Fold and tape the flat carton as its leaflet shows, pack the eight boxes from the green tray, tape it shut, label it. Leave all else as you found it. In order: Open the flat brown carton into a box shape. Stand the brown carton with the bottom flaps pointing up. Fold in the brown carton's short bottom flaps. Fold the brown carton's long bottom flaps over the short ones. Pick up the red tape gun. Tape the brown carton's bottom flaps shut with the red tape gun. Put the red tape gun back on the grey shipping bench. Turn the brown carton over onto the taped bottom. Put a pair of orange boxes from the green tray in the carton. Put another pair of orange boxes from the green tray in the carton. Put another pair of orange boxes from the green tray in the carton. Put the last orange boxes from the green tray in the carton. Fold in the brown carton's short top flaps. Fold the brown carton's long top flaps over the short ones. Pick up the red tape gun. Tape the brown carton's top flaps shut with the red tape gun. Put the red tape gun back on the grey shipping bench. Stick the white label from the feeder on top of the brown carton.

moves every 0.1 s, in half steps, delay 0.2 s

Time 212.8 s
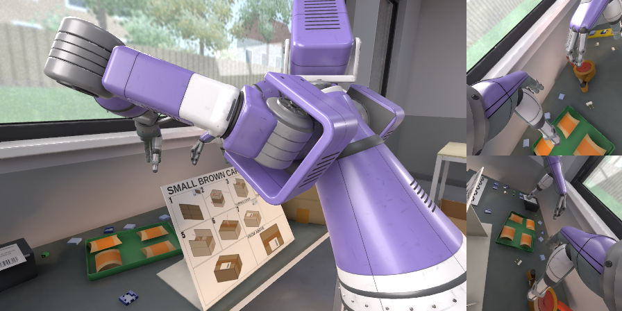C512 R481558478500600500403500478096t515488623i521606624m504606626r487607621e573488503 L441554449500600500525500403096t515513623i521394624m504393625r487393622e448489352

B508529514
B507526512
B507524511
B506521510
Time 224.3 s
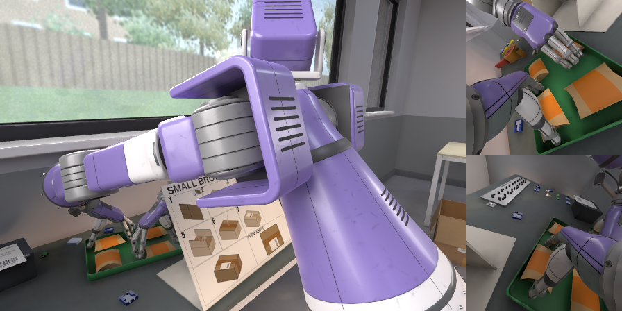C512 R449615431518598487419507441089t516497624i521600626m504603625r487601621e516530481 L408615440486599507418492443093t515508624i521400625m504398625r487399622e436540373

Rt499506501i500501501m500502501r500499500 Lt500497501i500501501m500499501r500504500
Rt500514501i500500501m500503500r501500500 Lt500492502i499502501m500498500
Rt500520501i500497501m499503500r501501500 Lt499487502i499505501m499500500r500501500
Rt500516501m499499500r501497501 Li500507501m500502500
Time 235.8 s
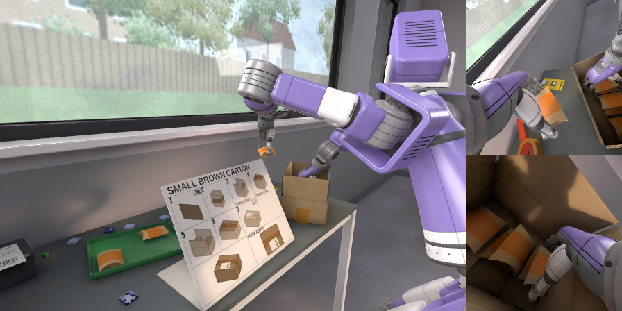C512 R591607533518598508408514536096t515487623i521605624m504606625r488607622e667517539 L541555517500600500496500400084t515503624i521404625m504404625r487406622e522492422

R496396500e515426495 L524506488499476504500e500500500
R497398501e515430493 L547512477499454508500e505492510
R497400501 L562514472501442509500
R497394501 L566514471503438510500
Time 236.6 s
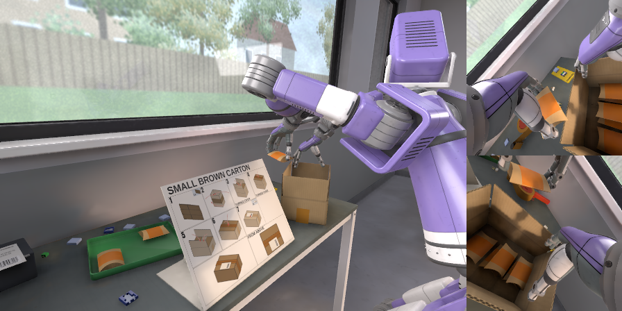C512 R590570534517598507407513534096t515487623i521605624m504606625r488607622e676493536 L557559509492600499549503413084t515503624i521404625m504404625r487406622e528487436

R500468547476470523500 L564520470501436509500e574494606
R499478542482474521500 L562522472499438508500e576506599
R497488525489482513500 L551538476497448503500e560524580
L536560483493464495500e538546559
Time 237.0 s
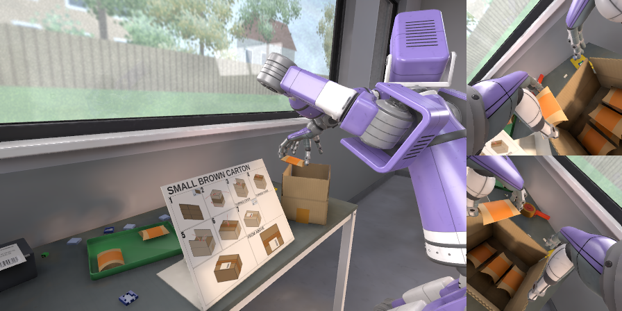C512 R589559542503600495401504514096t515487623i521605624m504606625r488607622e686499537 L571562502486599495583509445084t515503624i521404625m504404625r487406622e542485457

L521586491492478486500e506558534
L508602495492490480500e491566518
R500502500 L503610497493496478500
L503608499492498480500
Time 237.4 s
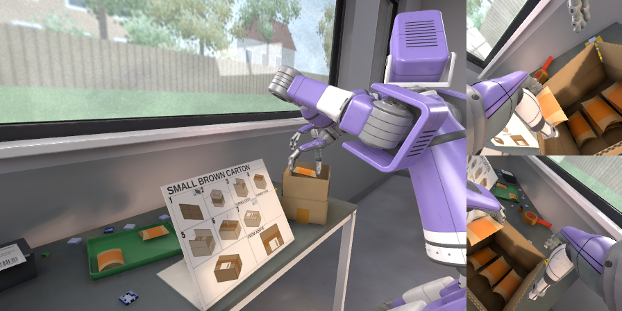C512 R589558544499600491400500509096t515487623i521605624m504606625r488607622e686501537 L578576499492599488594503466084t515503624i521404625m504404625r487406622e546496466

L503596499494498483500
L503586499495498485500
L503568499497498490500t499489501
L502552501500500496500e495550496
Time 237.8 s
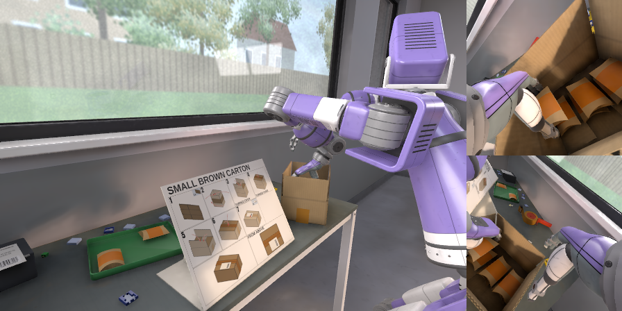C512 R589558544499600492400500509096t515487623i521605624m504606625r488607622e686501537 L579598499506598483594488468084t515503624i521404625m504404625r487406622e543512467

L500530500e496538494
hold
hold
hold
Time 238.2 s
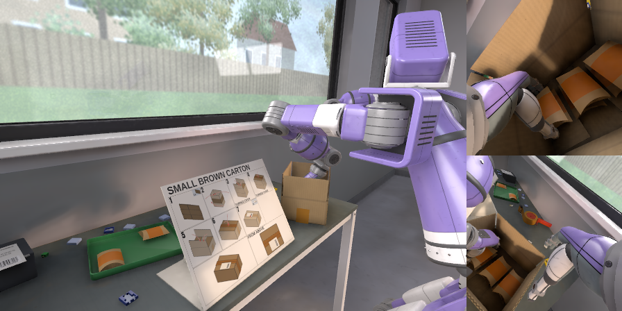C512 R589558544499600492400500509096t515487623i521605624m504606625r488607622e686500537 L579607499509598482594485468084t515503624i521404625m504404625r487406622e542519466

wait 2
Lt500493501i500504501m500501500r500501500
Lt500499500i500501500m500501500r500501500
Lt500501500i500499500m500499500r500499500
Lt500501500i500499500m500498500r500498500
Lt500501500i500498500m500497500r500497500
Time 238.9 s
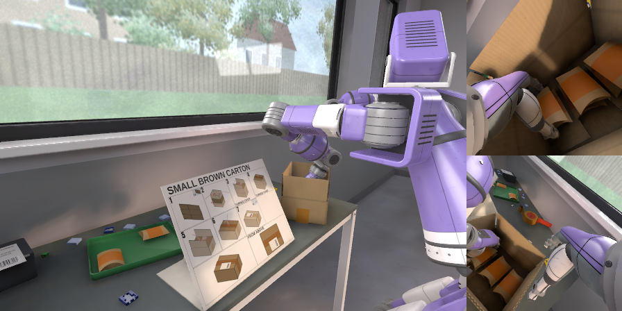C512 R589558544499600492400500509096t515487623i521605624m504606625r488607622e686500537 L579607498509598482594485468086t515504624i521403625m504404625r487406622e542519466

Lt500502500i500497500m500497500r500497500
Lt500506499i500494499m500493500r500490500
Lt500507499i500494499m500493500r500490500
Lt500505499
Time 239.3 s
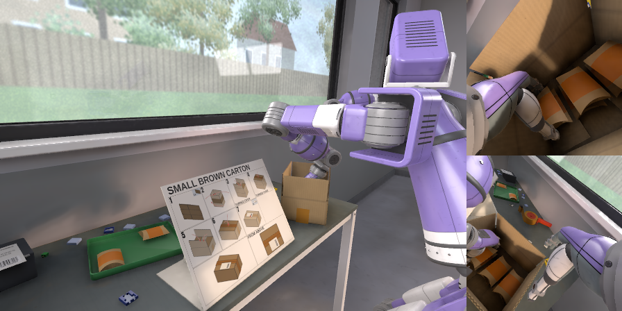C512 R589558544499600492400500509096t515487623i521605624m504606625r488607622e686500537 L579607498509598482594485468092t515507624i521399625m504400625r487403622e542519466

hold
hold
hold
Lt500499500
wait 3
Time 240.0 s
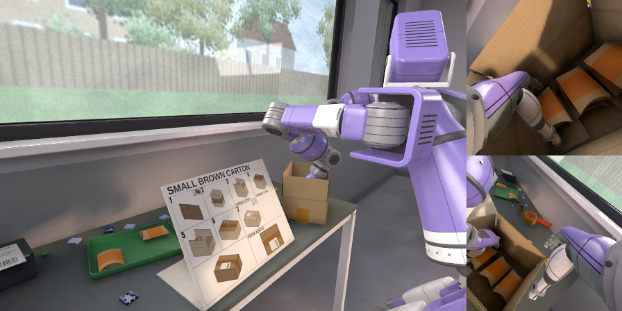C512 R589558544499600492400500509096t515487623i521605624m504606625r488607622e686500537 L579607498509598482594485468096t515512623i521394624m504394625r487393622e542519466

L500484500
L497444501
L497408501
L497392501e489430483
L498392499e489426479
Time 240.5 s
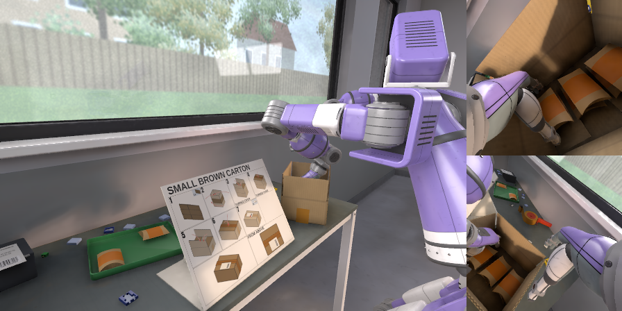C512 R589558544499600491400500509096t515487623i521605624m504606625r488607622e686500537 L579600499509598482594485468096t515512623i521394624m504394625r487393622e540513465

L497394501e491432478
L492396504e495436475
R499500497 L486404508500504500500
R499502491502498501500 L472420513504512501500
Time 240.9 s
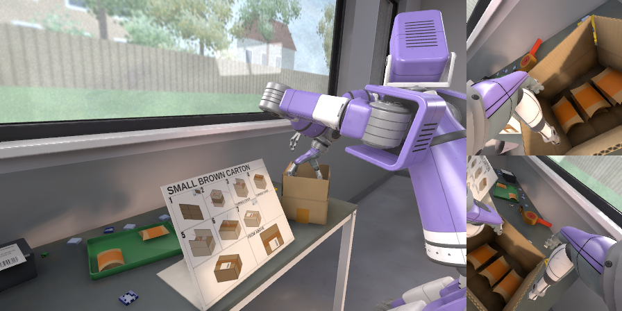C512 R589558544499600492400500509096t515487623i521605624m504606625r488607622e686500537 L578577499509598482594485468096t515512623i521394624m504394625r487393622e539498460

R497498484504498501500 L443440528510524502500
R497500480504498500500 L418464538512532502500
R494500476507498498500 L407476542514536503500
R494500476507496498500 L407476544514538503500e458506429
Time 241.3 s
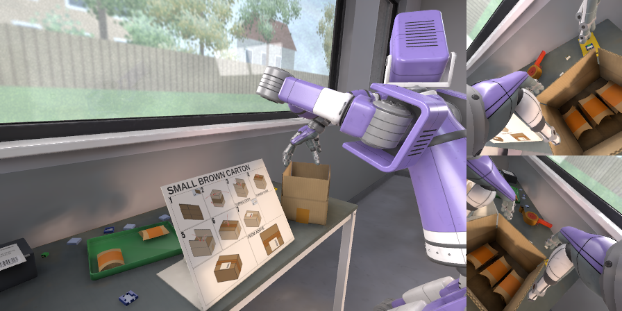C512 R589558542499600493400500508096t515487623i521605624m504606625r488607622e686499537 L569562503506599486589488456096t515512623i521394624m504394625r487393622e532492449

R496500477506496500500 L407476544516538504500e466506432
R498500478506498500500 L412478542516534504500e470510438
R498500482504498500500 L427482535512528502500e478510451
R497500486 L446486525509522503500
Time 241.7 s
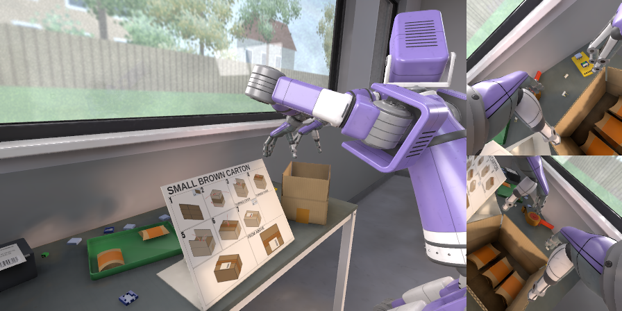C512 R588558537500600498400500505096t515487623i521605624m504606625r488607622e685497537 L550557513502600495574495433096t515512623i521394624m504394625r487393622e525494435

L472494513506512502500
hold
hold
hold
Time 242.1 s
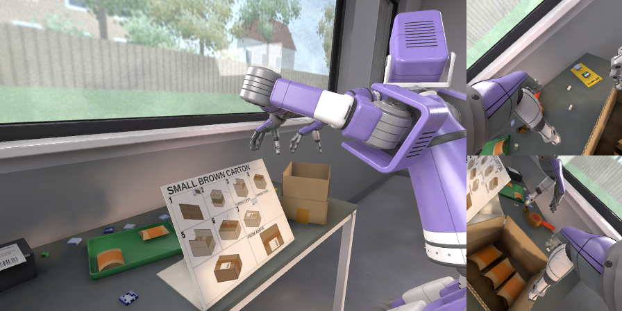C512 R587558535500600500400500505096t515487623i521605624m504606625r488607622e685497537 L540554517500600500565500424096t515512623i521394624m504394625r487393622e523495431

hold
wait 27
B500501500
B501503501
B502506503
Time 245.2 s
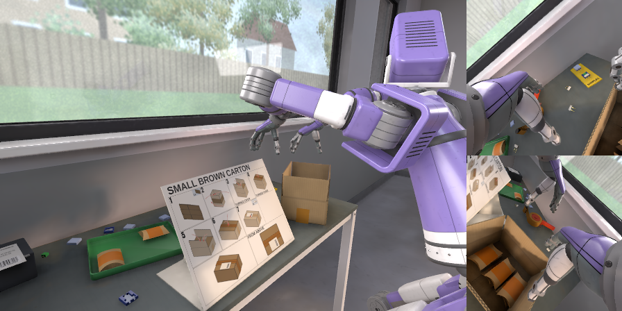C512 R587558535500600499400500505096t515487623i521605624m504606625r488607622e685497537 L540554517500600500565500424096t515512623i521394624m504394625r487393622e523495431

B503510505
B503513506
B504516507
B505518508
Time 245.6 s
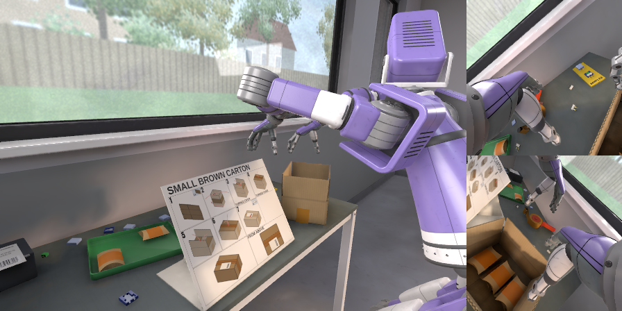C512 R582558533500600499400500504096t515487623i521605624m504606625r488607622e680497536 L535554515500600500566500425096t515512623i521394624m504394625r487393622e519495428

B505521510
B506524511
B507527512
B508529513
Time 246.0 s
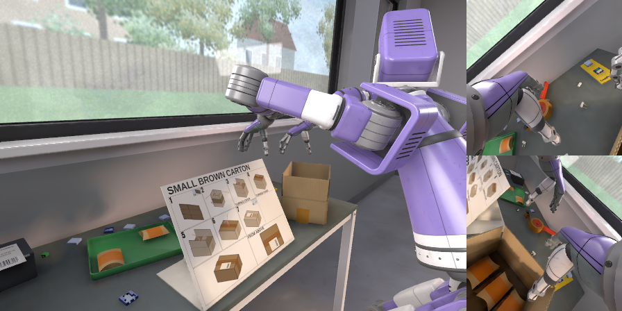C512 R571558528500600499400500501096t515487623i521605624m504606625r488607622e668497534 L524554509500600500568500427096t515512623i521394624m504394625r487393622e510495421

B508531515
B508533516
B509535516
B509537516
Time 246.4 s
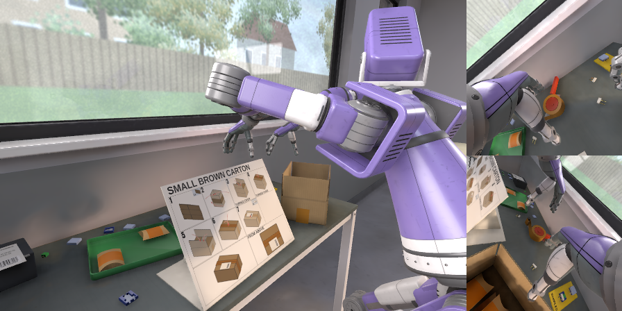C512 R554558520500600499400500497096t515487623i521605624m504606625r488607622e651497530 L508554499500600500571500430096t515512623i521394624m504394625r487393622e498495411

B509537517
B510539518
B510540518
B510541519
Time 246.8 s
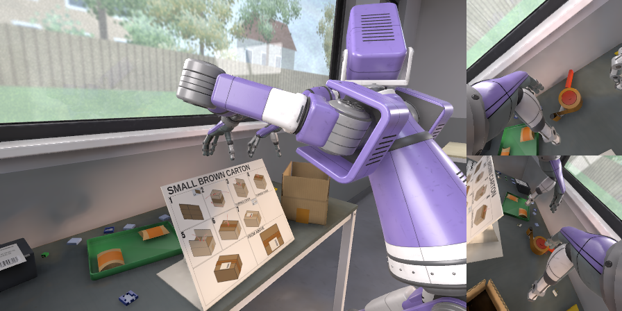C512 R533558510500600499400500492096t515487623i521605624m504606625r488607622e630497525 L489554487500600500575500433096t515512623i521394624m504394625r487393622e483495398

B510541519
B510541519
B511542519
B511541519
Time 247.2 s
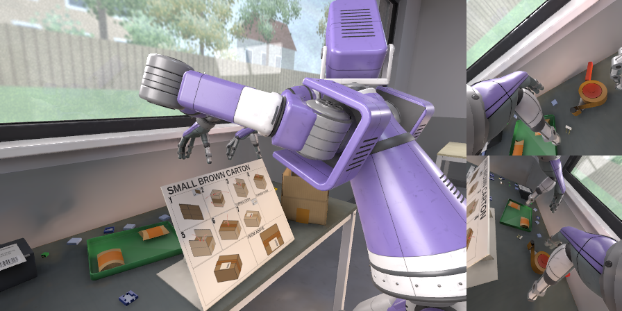C512 R512558498500600499401500486096t515487623i521605624m504606625r488607622e607497518 L469554472500600500578500438096t515512623i521394624m504394625r487393622e468495383

B510540518
B509539518
B509538518
B509537517
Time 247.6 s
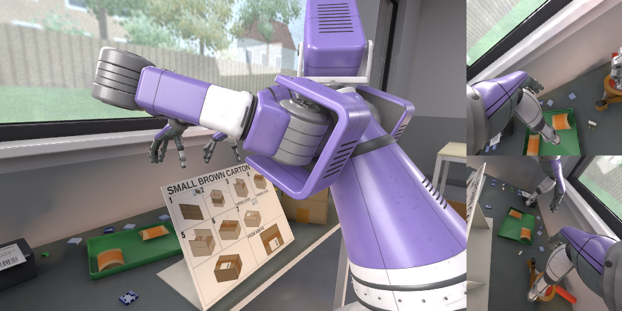C512 R491558484500600499402500481096t515487623i521605624m504606625r488607622e586497510 L450554456500600500581500442096t515512623i521394624m504394625r487393622e454495368

B509536516
B509534515
B509531515
B508529514
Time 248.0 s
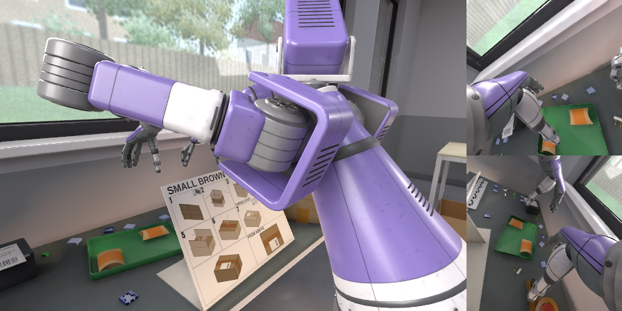C512 R474558472500600500403500476096t515487623i521605624m504606625r488607622e567497501 L434554441500600500584500446096t515512623i521394624m504394625r487393622e442495354

B507526512
B506524510
B505522510
B505519509
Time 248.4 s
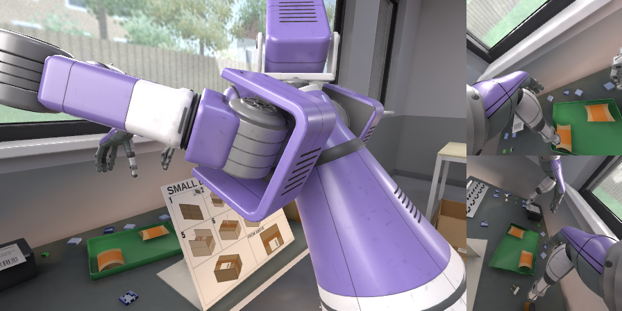C512 R461558462500600500404500473096t515487623i521605624m504606625r488607622e553497495 L422554430500600500586500449096t515512623i521394624m504394625r487393622e433495342

B504516507
B503513506
B502510505
B502506503
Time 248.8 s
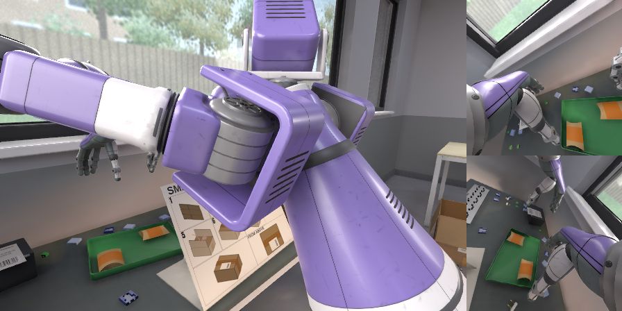C512 R453558455500600499405500470096t515487623i521605624m504606625r488607622e544497490 L415554422500600500587500451096t515512623i521394624m504394625r487393622e428495335

hold
hold
hold
hold
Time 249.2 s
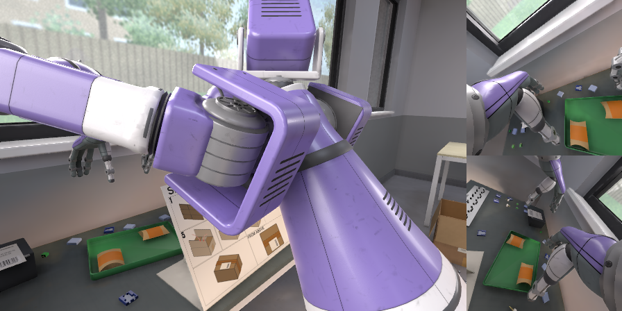C512 R451558453500600499405500470096t515487623i521605624m504606625r488607622e542497489 L413555421500600500587500451096t515512623i521394624m504394625r487393622e427495333

hold
hold
hold
hold
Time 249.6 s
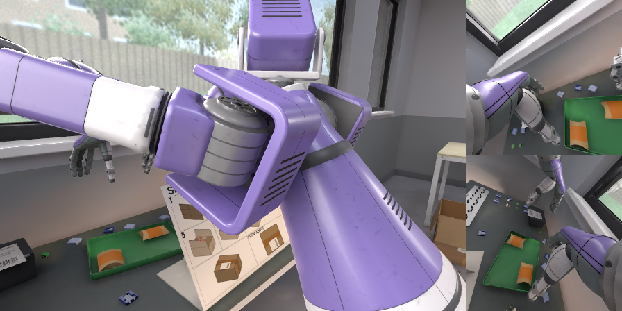C512 R451558453500600499405500470096t515487623i521605624m504606625r488607622e542497489 L414554421500600500587500451096t515512623i521394624m504394625r487393622e427495334

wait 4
R489522502499492497500 L505526498498512499500
R475548505500486496500 L510556495497528497500
R463574508498478493500 L514586492496540494500
R457588507499474491500 L516602491496546494500e492548482
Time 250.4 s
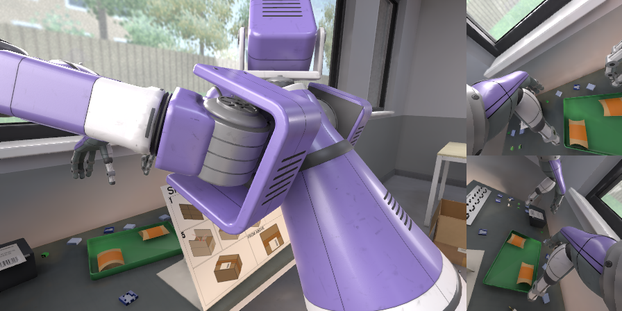C512 R449563454502600499406501465096t515487623i521605624m504606625r488607622e539500489 L415560420501600499583499444096t515512623i521394624m504394625r487393622e426498332

R461598507499476491500 L516610491495544496500
R467600507498480493500e447566482 L513610494497536497500
R476606506498484495500e456568481 L510614495497528497500
R482604504499490497500e465566480 L508608496499520497500
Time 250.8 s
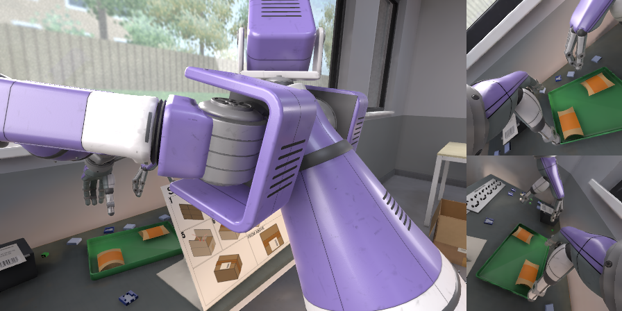C512 R441583455509600498414507450096t515487623i521605624m504606625r488607622e526514486 L418582418503600494561494421096t515512623i521394624m504394625r487393622e425509330

R487592501501494498500e473558481 L506592496501514498500
R491572501502494501500e480546484 L505572498501510498500
R496542500 L503542499
hold
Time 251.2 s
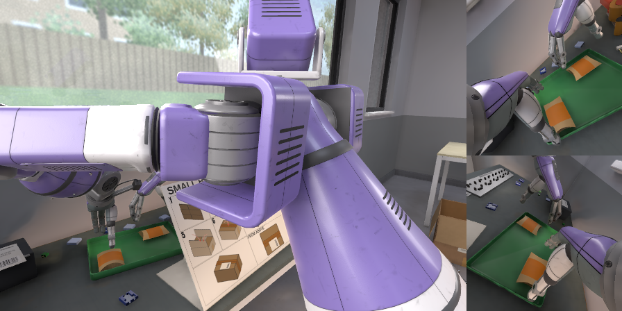C512 R439602456511599498417508444096t515487623i521605624m504606625r488607622e520526482 L419602418504600493551492415096t515512623i521394624m504394625r487393622e424518332

hold
hold
hold
hold
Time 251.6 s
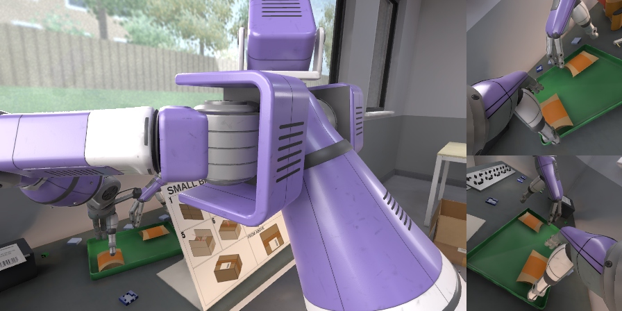C512 R438603456510599499418508444096t515487623i521605624m504606625r488607622e520527482 L419603418504600493551492414096t515512623i521394624m504394625r487393622e424519333

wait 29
R500516500 L500514500
R498532499 L499530502
R496540499 L499548502e501524515
R496538499 L497550503
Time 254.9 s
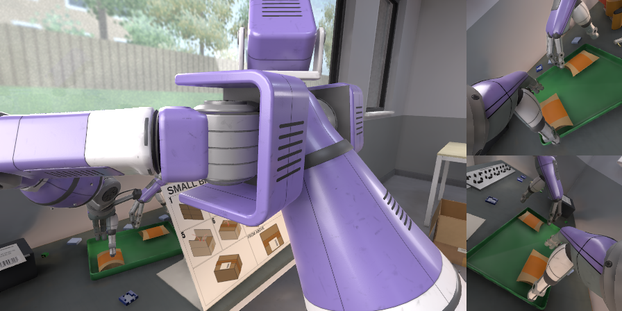C512 R438607456510599499418508444096t515487623i521605624m504606625r488607622e519529481 L419606418504600493551492414096t515512623i521394624m504394625r487393622e424521333

R497538497 L492536510
R499536497 L489514517
R498524499500502500500 L489504519
L493506514
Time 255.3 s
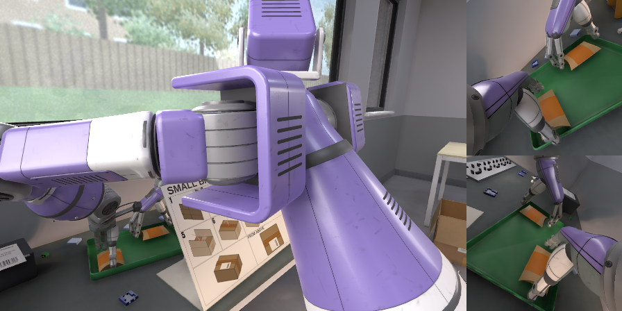C512 R438614455510599499418508444096t515487623i521605624m504606625r488607622e518535479 L418614420504600493551492414096t515512623i521394624m504394625r487393622e425525337

Rt500503501 L495510507
L500510500
Rt500504502 L501506498
L501502498
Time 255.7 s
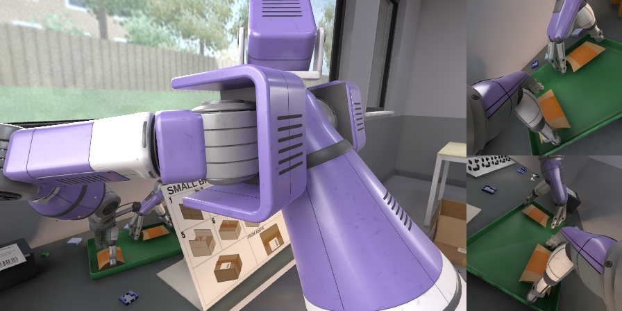C512 R437615455510599499417508444096t515485622i521605624m504606625r488607622e517535479 L417615422504600493551492414096t515512623i521394624m504394625r487393622e425526339

Rt500505502
Rt500502501
Rt500499500m499500500
hold
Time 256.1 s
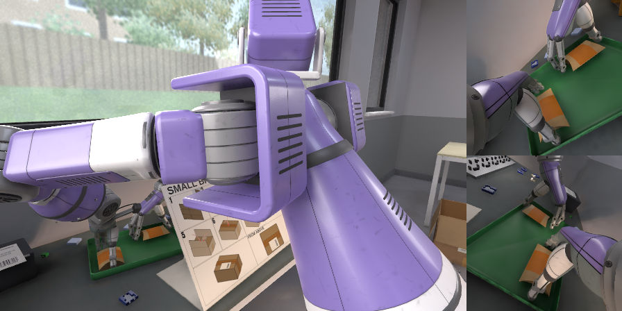C512 R437615455510600499417507444096t515490624i521605624m504606625r488607622e518535479 L417615421504600493551492414096t515512623i521394624m504394625r487393622e425526339

Rt500507501i500495501m499495500r500495500 Lt500489502i500504501m500505500r500505500
Rt500512501i500490501m500489500r500489500 Lt500484502i500510501m500511500r500510500
Ri500488501m500487501r500489500 Lt500491501i500510501m500512500r500512500
Rt500504500i500490500m500487501r500489500 Li500508500m500512500r500511500
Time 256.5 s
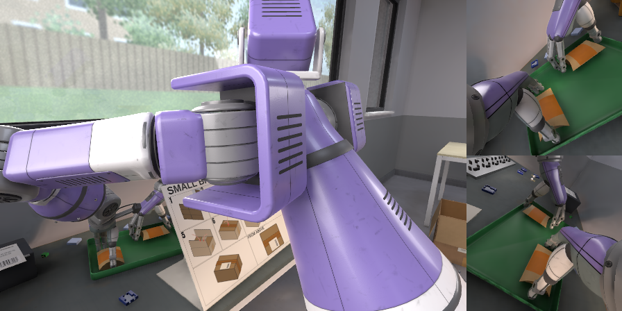C512 R437615455510600499417507444091t515495625i521600626m504603625r488601622e518535479 L417615421504600493551492414089t515503624i521399625m504399625r487399622e425526339

Ri500499501m500502500r499500500 Lt500495501i500500501m500498500r501500500
Rt499509502i500499501m500504500r500499500 Lt500488501i500500501m500497500r501500500
Rt499516502i500497501m500503500 Lt499483502i500502501m500497500
Rr500499500 Lt499487501i500505501m500502500r500501500
